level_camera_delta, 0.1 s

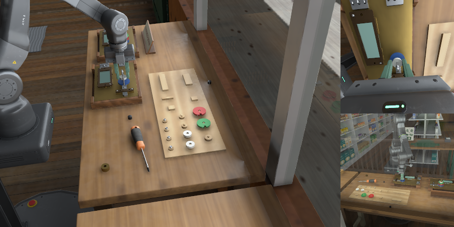R -221 752 1231, 0 100 0, 99 0 15, 27. Base. Camera 815, -3 61 79, 100 4 0

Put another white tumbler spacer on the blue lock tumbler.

R500506500500500500494
